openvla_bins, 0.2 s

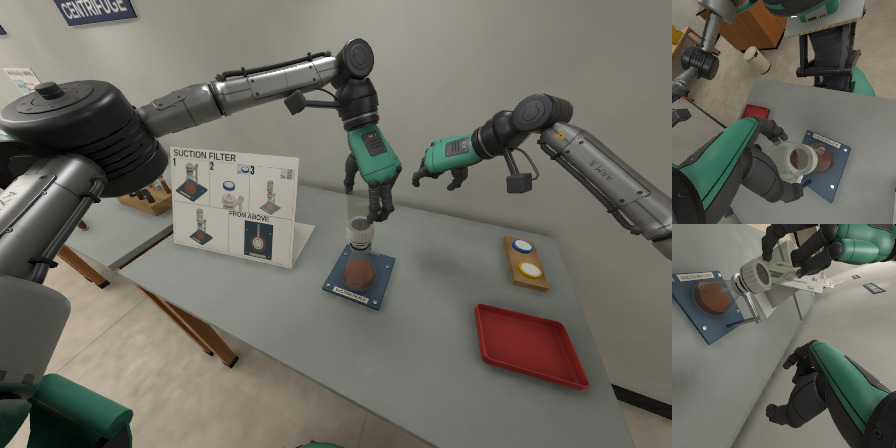R 229 -92 525, 17 34 92, -96 -14 23, 40, tips 15 9 124, 15 84 125, 6 44 75, -10 40 66, -21 39 59. L 49 -42 439, -7 61 79, -52 -70 49, 68, tips 15 -5 125, 23 -88 125, 6 -88 126, -10 -40 66, -22 -39 60. Base. Camera 499, -4 -76 -65

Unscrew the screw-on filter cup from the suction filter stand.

128 128 128 128 128 128 105 128 128 128 128 128 128 128 128 128 128 128 128 128 128 128 128 129 128 133 185 176 181 128 128 128 128 128 128 128 128 128 128 128 128 128 128 128 128 128 128
